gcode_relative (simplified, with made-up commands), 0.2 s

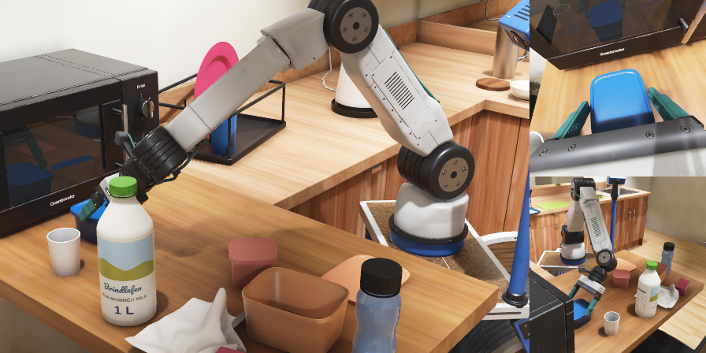R 951 78 69, 52 -50 -69, -69 -72 0, 102. Camera 787 1521 732, -10 -92 -38, -99 10 2

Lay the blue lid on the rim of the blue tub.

G91 G1 X0.1 Y0.4 Z5.8 A0.0 B0.0 C0.0 S110.0
